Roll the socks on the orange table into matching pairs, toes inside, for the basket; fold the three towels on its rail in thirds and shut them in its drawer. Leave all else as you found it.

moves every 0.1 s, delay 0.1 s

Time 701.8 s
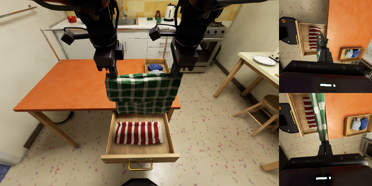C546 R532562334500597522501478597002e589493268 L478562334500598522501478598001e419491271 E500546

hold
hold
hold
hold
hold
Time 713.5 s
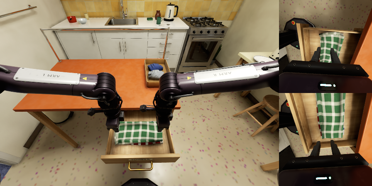C546 R526633319500600500499500600034e591534300 L472633318500600500499500600033e408536298 E500546

R500499499
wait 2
B496500500
B484500500
B468500500
B455500500
B449500500
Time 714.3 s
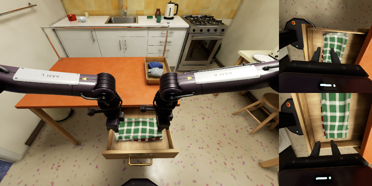C546 R526634317500600499499501600034e591533299 L472634316500600499499501600033e407535298 E500546

R499498497501500500500 B452501500
B461501499
L500502505 B476500499
hold
hold
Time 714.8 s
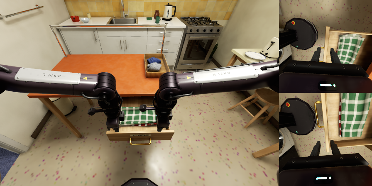C545 R526633320500600501499499600034e591534303 L472633320500600500499500600033e408536301 E500546

hold
hold
R500497494
hold
hold
